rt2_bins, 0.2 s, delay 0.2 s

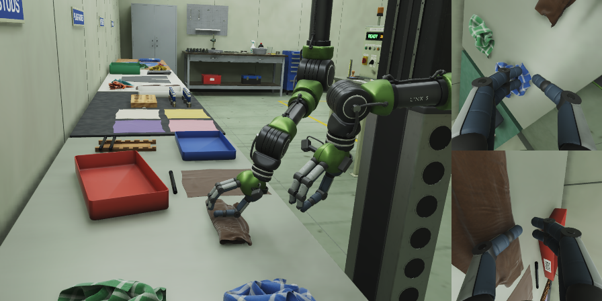R 414 -19 862, 84 0 -54, 54 0 84, 15, tips 0 -16 145, 12 16 147, -12 16 146. L 269 205 971, 58 13 -81, -71 -41 -58, 17, tips 0 17 146, 12 -16 146, -12 -16 147. Base. Camera 609 937 1316, -21 -93 -29, -98 21 4

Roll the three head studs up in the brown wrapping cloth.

0 133 128 129 128 128 128 214 128 128 128 128 128 128 128 128 128 128 128 128 128 128 128 221 128 128 128 128 128 128 128 128 128 128 128 128
